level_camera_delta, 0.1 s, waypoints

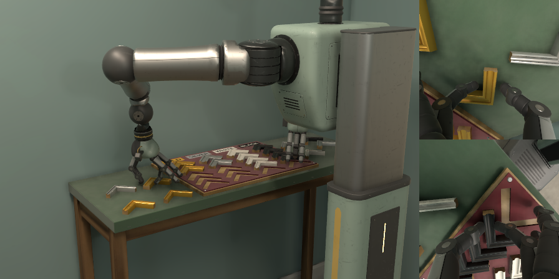R 314 601 1878, -7 100 -7, -20 -9 -98, 12, tips 0 -15 144, 23 78 145, 0 15 146, -23 79 145. L -209 610 1644, 5 100 8, -98 3 21, 35, tips 0 27 145, 23 -103 129, 0 -25 147, -23 -102 129. Base. Camera 636, 0 28 96, 100 1 0

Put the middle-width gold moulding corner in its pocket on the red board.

R501502499504500503489t500518491i500500500m500471484r500500500 L500504500500500500501t500501501i500500500m500500500r500500500 B500500500
